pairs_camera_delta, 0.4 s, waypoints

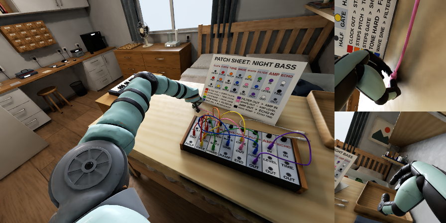R 530 104 124, 10 11 99, 52 -86 4, 13, tips 14 22 91, 14 57 91, 5 37 62. L 190 -34 819, -11 50 86, -80 47 -37, 2, tips 14 -28 91, 16 -47 92, 6 -37 57. Base. Head 50 34. Camera 1329, -14 -75 -64

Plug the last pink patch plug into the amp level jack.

R: position x=+0 y=+0 z=+0 grip=+1 thumb thumb_x=+0 thumb_y=+0 thumb_z=-1 index index_x=+0 index_y=+0 index_z=+0 middle middle_x=+0 middle_y=+0 middle_z=+0 | L: rotation rx=+0.1 ry=-0.3 rz=+0.3 grip=-2 thumb thumb_x=+1 thumb_y=-9 thumb_z=-4 index index_x=+1 index_y=+9 index_z=-5 middle middle_x=+0 middle_y=+0 middle_z=-3 | base forward=+0 left=+0 turn_left=+0.0 | head pan=-0.1 tilt=+0.0
